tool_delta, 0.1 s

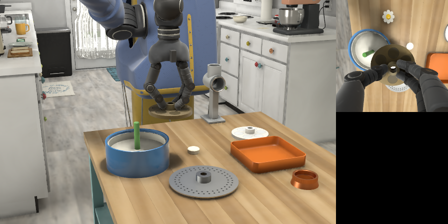R -1 351 1182, 0 100 0, 97 0 26, 19, tips 0 -21 175, 15 20 177, -15 21 177. Camera 538, 0 31 95, 100 1 0

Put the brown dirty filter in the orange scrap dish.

R492552499500500500485t500526488i500480492m500480492
